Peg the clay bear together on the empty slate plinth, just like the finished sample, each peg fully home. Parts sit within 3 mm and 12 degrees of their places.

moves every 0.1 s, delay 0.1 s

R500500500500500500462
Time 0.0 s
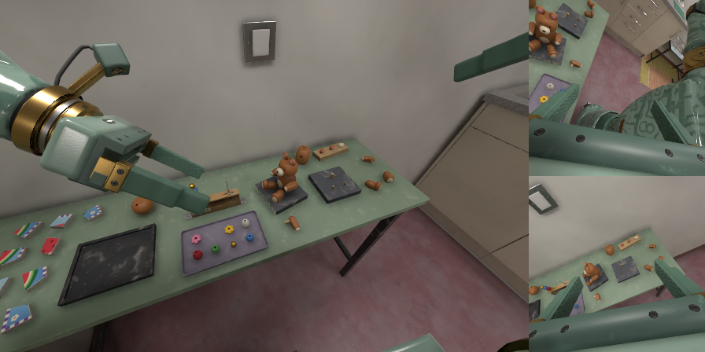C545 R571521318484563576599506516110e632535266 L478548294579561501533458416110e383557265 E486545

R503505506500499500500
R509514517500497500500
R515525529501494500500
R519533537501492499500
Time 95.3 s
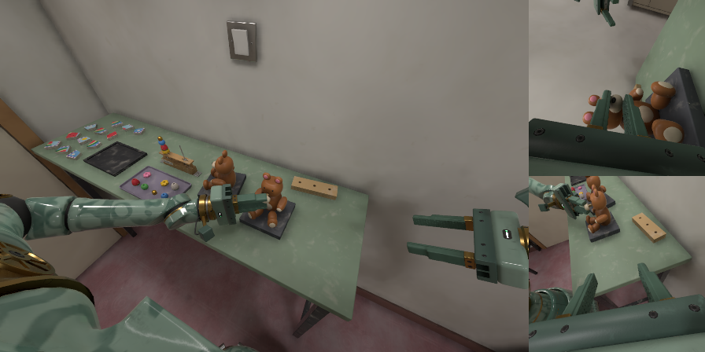C545 R570588299433557548558500581063e628558203 L500599328599498515502600500020e382572295 E526545

L502499505
L502500505
L502500504
L502499504
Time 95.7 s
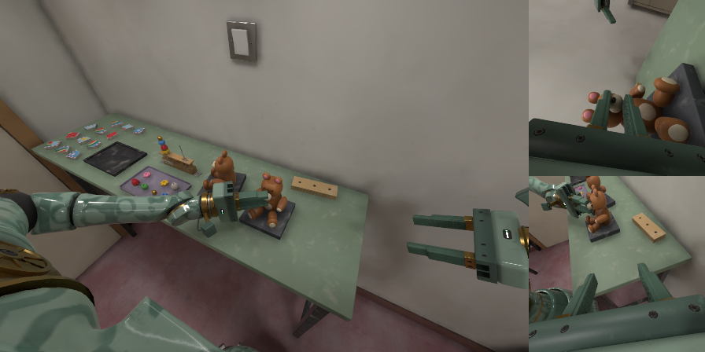C545 R570588299433557548558500581063e628558203 L501598330599498515502600500020e383571297 E526545

hold
L501500501
L500500500
hold
hold
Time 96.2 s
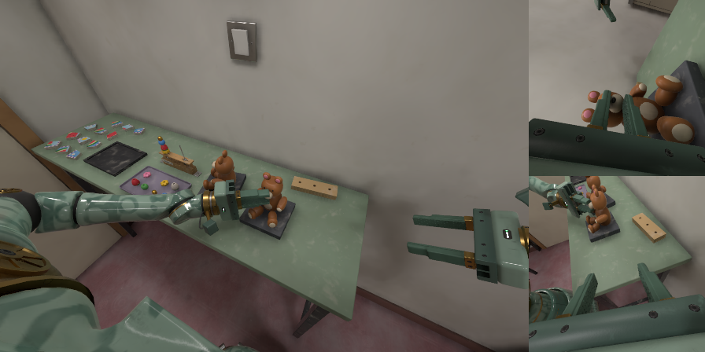C545 R570588299433557548558500581063e628558203 L501598331599498515502600500020e384572298 E526545

L500500500500500500515
hold
hold
hold
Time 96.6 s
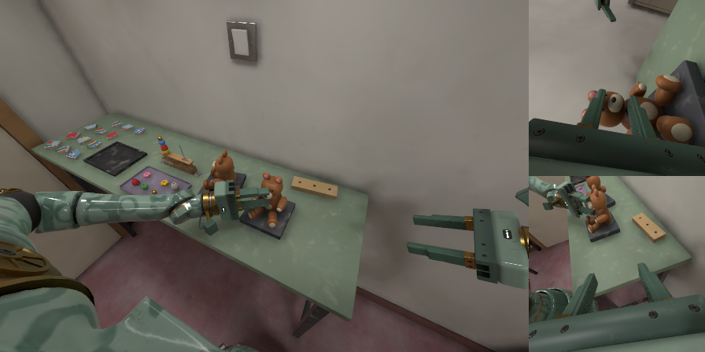C545 R570588299433557548558500581063e628558203 L501598331599498515502600499035e384571298 E526545

L499499499
L491495498
L479489497
L469487496
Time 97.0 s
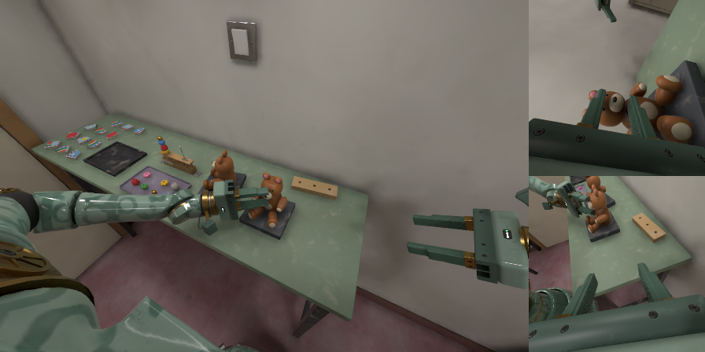C545 R570588299433557548558500581063e628558203 L500598331599498515502600500035e383570297 E526545

L462489497
L456494498
L451497499
L455498500
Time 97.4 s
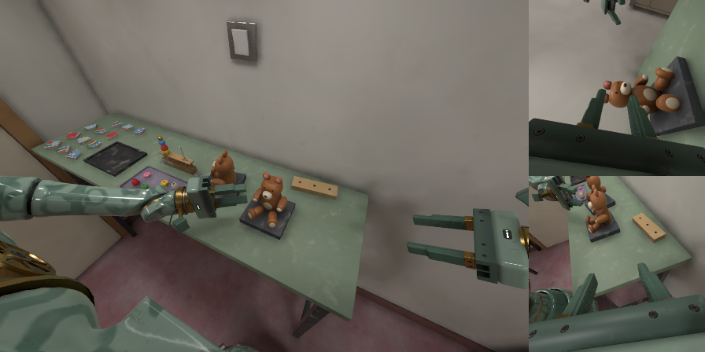C545 R570588299433557548558500581063e628558203 L484594330599499515501600499035e376554295 E526545

L465499501
L479500501
L492500500
hold
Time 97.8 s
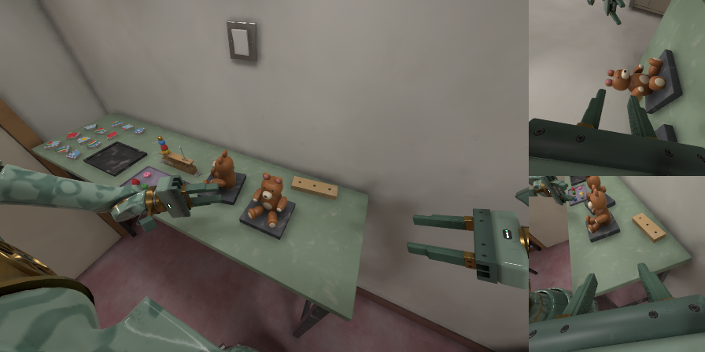C545 R570588299433557548558500581063e628558203 L469593330599499515501600500035e374541294 E526545

hold
hold
hold
hold
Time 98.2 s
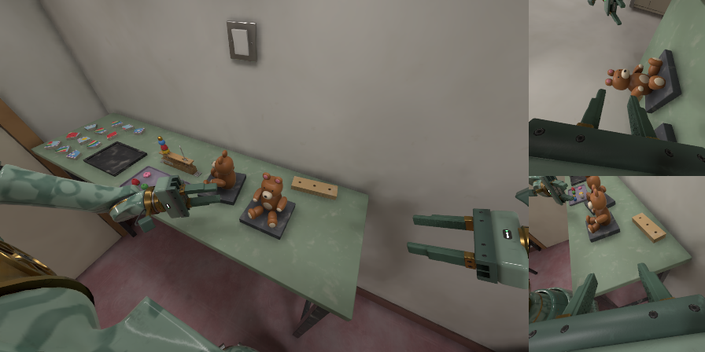C545 R570588299433557548558500581063e628558203 L469594330599498515502600500035e374541294 E526545

hold
hold
hold
hold
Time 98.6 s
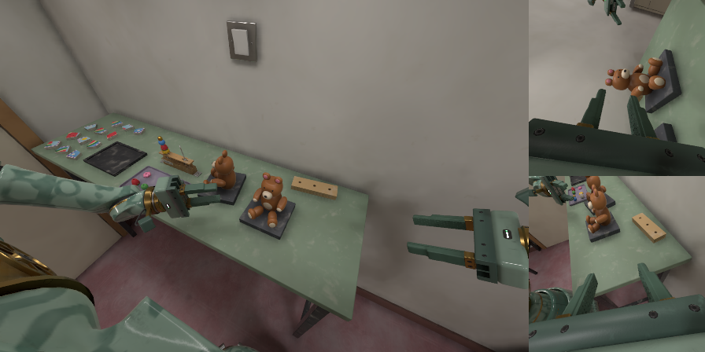C545 R570588299433557548558500581063e628558203 L469594330599498515502600500035e374541294 E526545

done
